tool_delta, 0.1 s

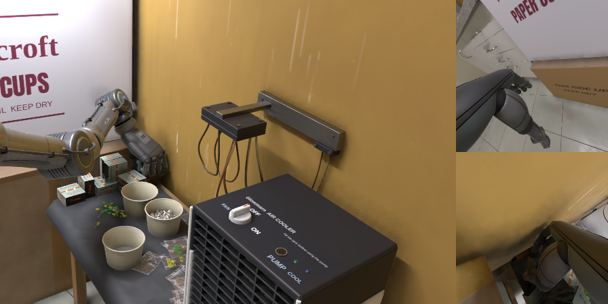R -170 793 1324, -3 100 6, 94 5 -33, 5, tips 21 39 128, 21 73 130, 8 52 89, -12 48 78, -25 46 71. L -1049 623 1097, 0 100 0, -13 0 -99, 114, tips 18 13 147, 25 -124 148, 5 -125 149, -15 -125 145, -33 -123 122. Camera 807, 4 46 89, 100 -9 0

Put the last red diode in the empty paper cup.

R500501509501500500501t500500500i500499500m500500500r500500500l500500500 L500500500500500500500
